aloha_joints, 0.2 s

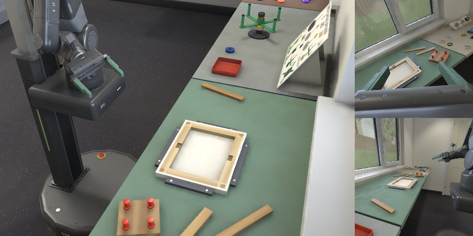R joints 83 17 137 111 63 37, 297 -218 256, 88 -38 -28, -44 -87 -20, 110. Torso joints 484. Base. Camera 858 -1033 856, -29 74 -61, 93 36 -1
[1.444, 0.301, 2.392, 1.943, 1.092, 0.643, 1.00, 0.484, 0.000, 0.000, 0.000]

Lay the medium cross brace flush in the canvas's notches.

[1.385, 0.276, 2.395, 1.934, 1.042, 0.686, 1.00, 0.484, 0.000, 0.000, 0.000]
